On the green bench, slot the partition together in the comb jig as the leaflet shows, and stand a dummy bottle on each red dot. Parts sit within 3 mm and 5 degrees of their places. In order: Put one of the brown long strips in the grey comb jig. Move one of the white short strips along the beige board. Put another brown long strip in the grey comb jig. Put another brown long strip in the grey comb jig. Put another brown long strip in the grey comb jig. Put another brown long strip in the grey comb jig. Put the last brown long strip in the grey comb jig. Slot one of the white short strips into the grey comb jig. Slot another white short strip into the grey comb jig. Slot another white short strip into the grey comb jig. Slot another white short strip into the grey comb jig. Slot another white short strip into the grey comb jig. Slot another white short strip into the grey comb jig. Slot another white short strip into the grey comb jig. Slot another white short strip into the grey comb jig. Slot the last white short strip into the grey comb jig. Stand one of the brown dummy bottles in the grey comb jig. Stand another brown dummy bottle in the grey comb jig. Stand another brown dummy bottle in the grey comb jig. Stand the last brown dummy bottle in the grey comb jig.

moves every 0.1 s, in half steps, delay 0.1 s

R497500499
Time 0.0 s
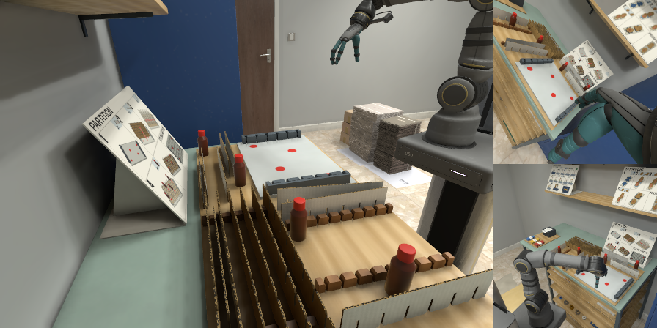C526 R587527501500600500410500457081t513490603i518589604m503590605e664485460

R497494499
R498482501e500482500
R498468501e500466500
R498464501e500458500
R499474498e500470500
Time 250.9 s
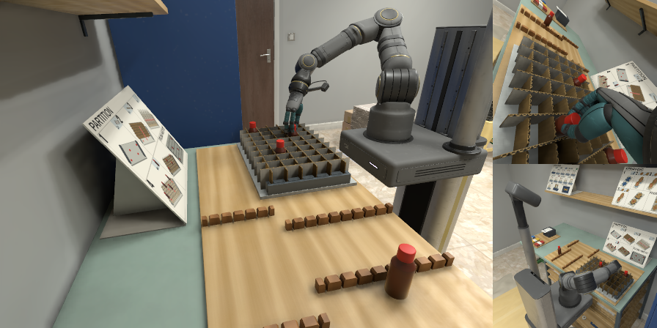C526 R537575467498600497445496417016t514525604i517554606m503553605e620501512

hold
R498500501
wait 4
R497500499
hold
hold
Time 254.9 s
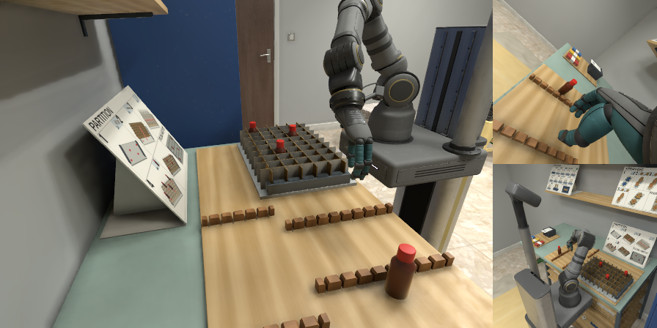C526 R552563369500600499496499400036t513515604i518564606m503564606e579489460

R517510379499480503500
R517510379499480503500
R516510380499482503500
R515512388500484500500
R510520418500488500500
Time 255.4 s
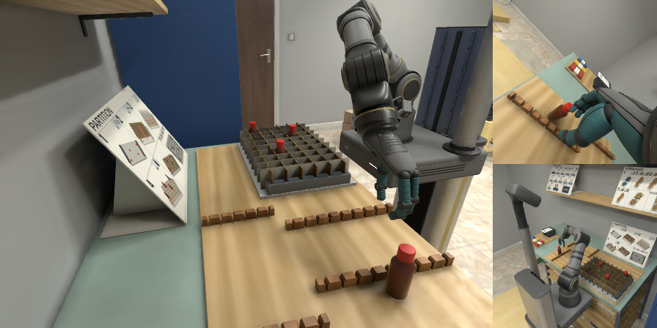C526 R556565338500600500513500401036t513515604i518564606m503564606e571501437

R505528451500492500500
R499522480499496503500
hold
hold
hold
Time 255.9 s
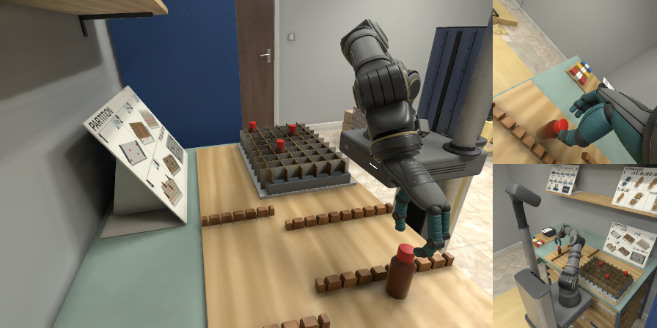C526 R558569326500600501519501402036t513515604i518564606m503564606e571511426

hold
hold
hold
R499496503
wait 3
R501508502
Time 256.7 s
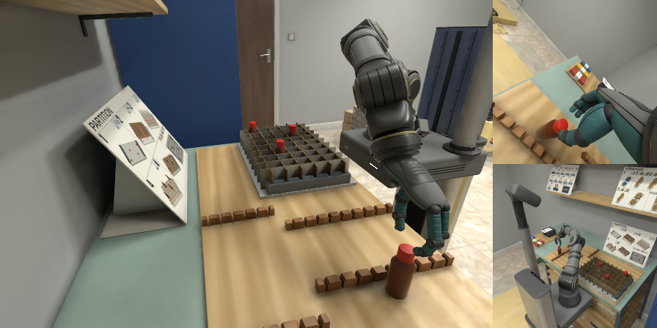C526 R558569326500600500519501402036t513515604i518564606m503564606e571510426

R501520502
R501530502
R499532503
R498528501
R499524503
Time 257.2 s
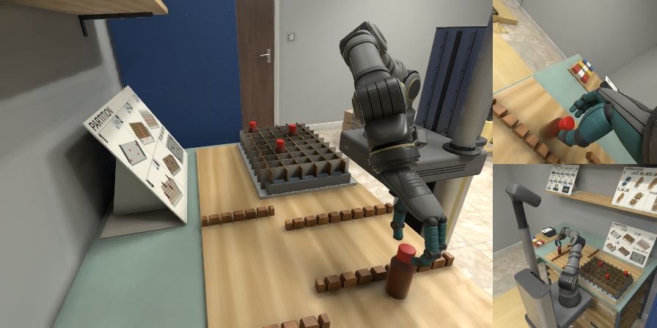C526 R558574326500600500519501402036t513515604i518564606m503564606e570512426

R499516503
hold
hold
hold
Rt500507500i500495499m501494499
Rt501511500i500488499m501489499
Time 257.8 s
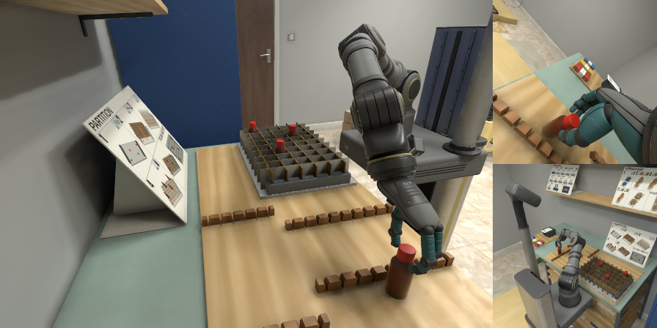C526 R558577326500600500519500402036t513515604i518564606m503564606e569513426

Ri500489500m500490500
hold
Rt500504500m500496500
Rt500506499i499496499m500495499
Rt500509499i499494498m500494499
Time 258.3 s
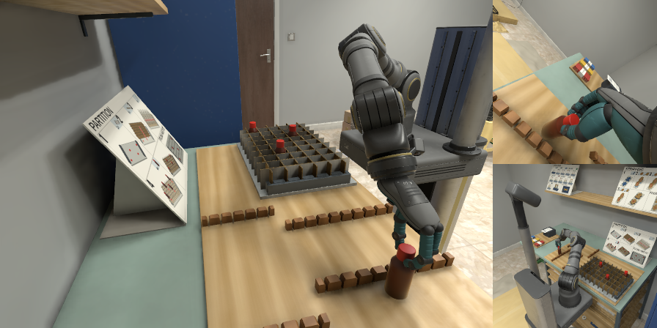C526 R558577326500600500519500402018t514524605i518554606m503554606e569513426

Rt500511498i499493498m500493498
Rt500513497i500493497
Rt500515496i500493497m501493497
Rt500517494m502494496
hold
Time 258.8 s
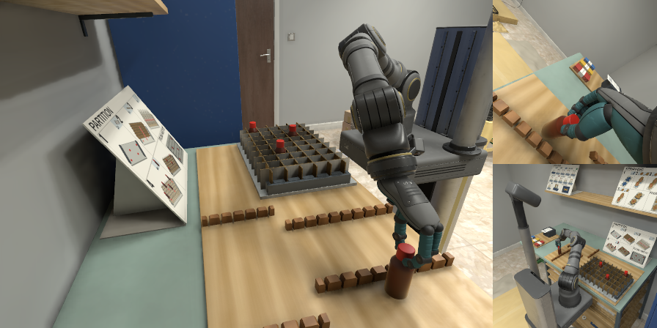C526 R558577326500600500519501402016t514524605i518552605m503552606e569513426

hold
R499480503t497502499i500499500m499499500
R499458507t497503499i500498501m498497500
R498430523t498504499i500497501m497495500
R497416544501498497500t499507499i500495500m498493499
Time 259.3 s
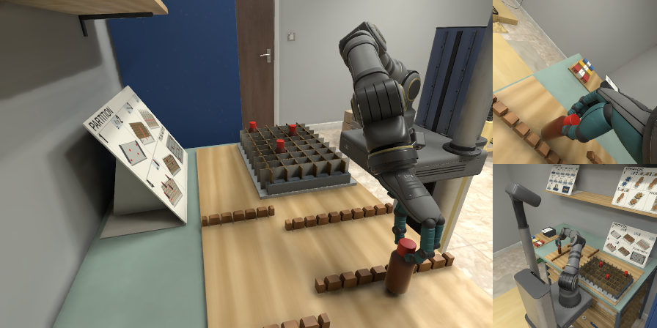C526 R558573327500600500519501402018t512524605i518554606m503554606e570512426

R496426575505494496500t500509499i499494499m500492498
R492446604507490492500t501512498i499494498m502492496
R491468624507488492500
R490478631507488492500e493462601
R492484632509488491500t500505498i500502499m503500499e498468598
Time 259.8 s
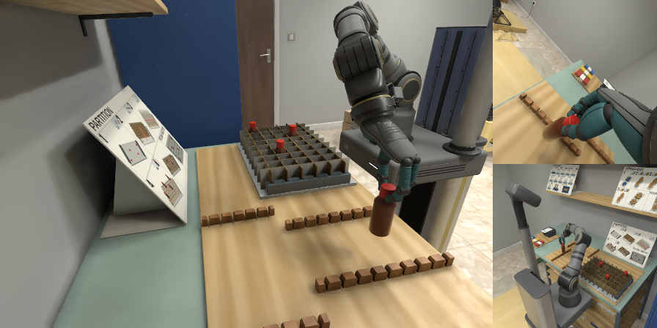C526 R557560347503600504525503403016t512524606i517551606m502552606e570500441

R491486630509488491500t500508496i501504498m504500498
R490486633509488491500t500510495i501505499m504499498
R490488633509488491500t501511494i501501498m502496497
R490488633509488491500t501511496i500497500m500493497
R491488630510488493500t501510498i499492501m497488497
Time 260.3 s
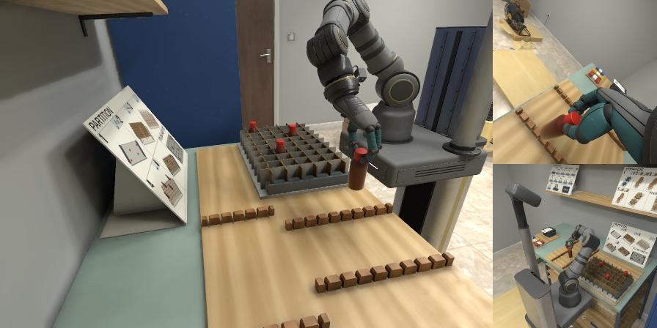C526 R555557376508599510533507406017t513527602i519557604m507557605e572493463

R490486631510488493500
R490486631510488493500
R491486630509488491500
R492490623509490491500
R494502594508492494500
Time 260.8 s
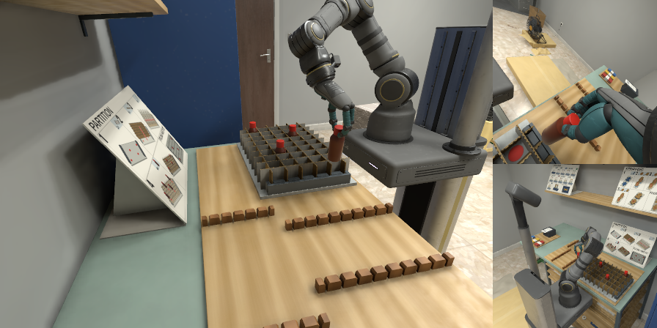C526 R553554405512598517542511410016t513525604i518553607m503553606e581490479

R496514562
R497514530504496498500
hold
hold
R500500500
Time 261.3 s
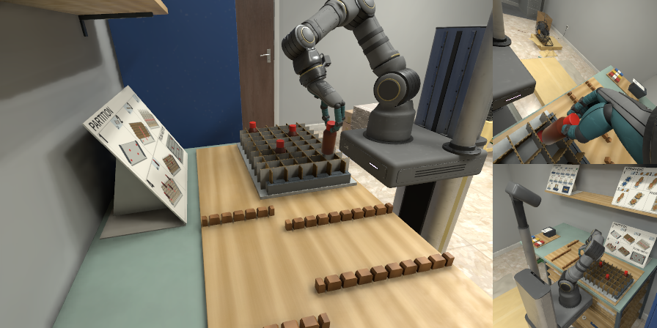C526 R553556416513597520545513411016t513525604i518553607m503553606e584490484

hold
hold
R498502501499500494500
R498506501497500488500
R498510501496500482500
R499510503496500482500
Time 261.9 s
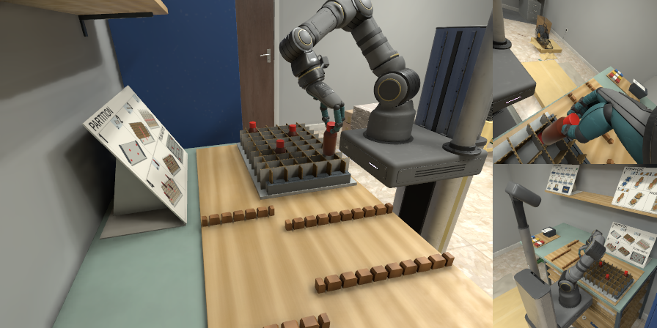C526 R553557416517597519545510411016t513525604i518553607m503553606e582491485

R499512503497500488500
R500512504
R500510500
R498506496
R498508496498500501500
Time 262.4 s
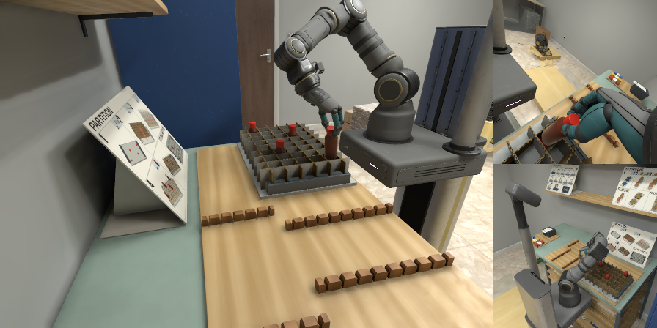C526 R553560416524596518546505411016t513525604i518553607m503553606e579494486

R500512504495500503500
R507518514488500508500
R513524523480500514500
R515534526475500517500
R514544524473500517500
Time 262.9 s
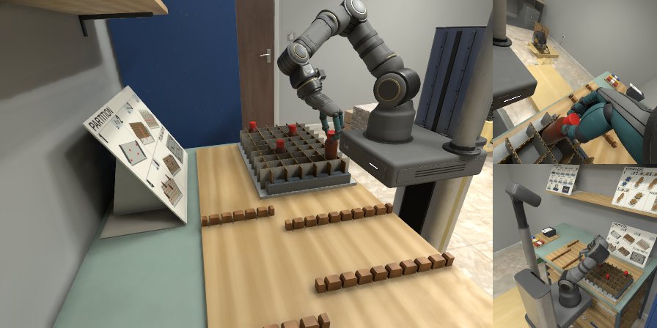C526 R555564418518598509546500411016t513525604i518553607m503553606e580494489

R510546517478500515500
R507544510485500510500
R502534504
R499524503
R498512501
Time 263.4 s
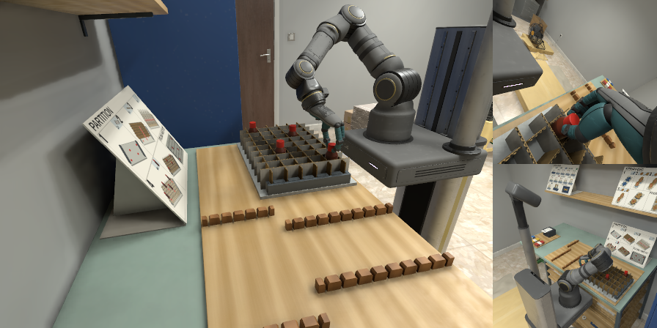C526 R556573420510599496546492412016t513525604i518553607m503553606e584498499

hold
hold
Rt499501500i500499499m500494498
Rm500498499
Rt500500499i500501500m500501500
Rt500500499i500502500m500502500
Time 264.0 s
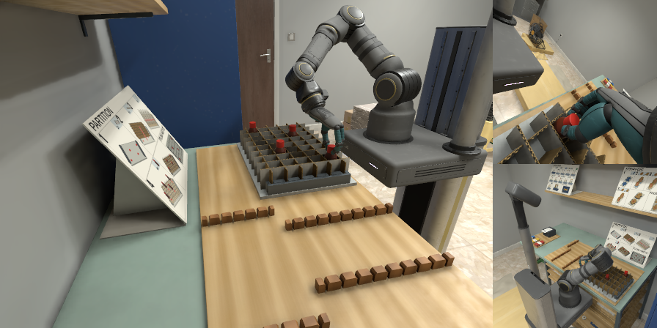C526 R556574420510599496546492412017t513523605i518553606m503553606e583499499

Rt500499500i500502500m500502500
Rt500498500i500503500m500502500
Rt500494500i500506500m500506500
Rt500489500i500512499m500510499
Rt500485500i500514499m501514499
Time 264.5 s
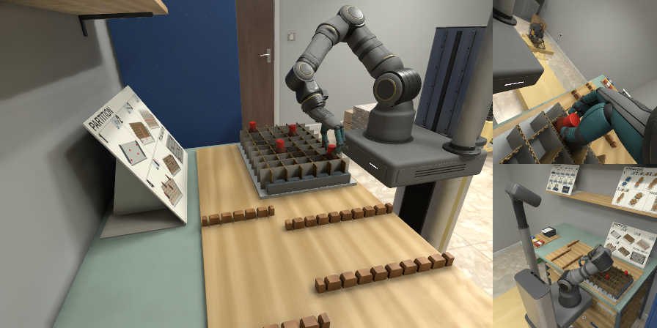C526 R556575421510599496546492412027t513519604i518559606m503558606e583499499

Rt500483500i500516499m501516499
Rt500484500i500515500m501516500
Rt500490500
Rt500496500
hold
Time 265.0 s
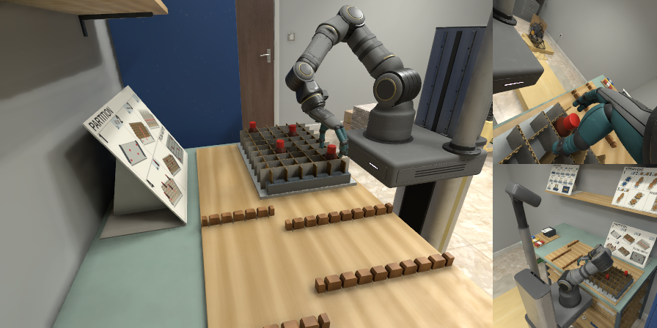C526 R556575421510599496546492412070t513498604i518580606m504580605e583499499

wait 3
R500492500
R500482500
R498454501
R499426503
R502402504
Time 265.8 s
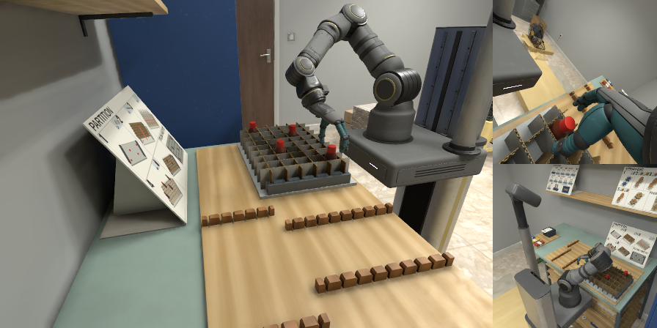C526 R556569421510599496546492412070t513498604i518581605m504581605e585498499

R507392505500500500500
R511384508
R514384511
R514402511
R511428510
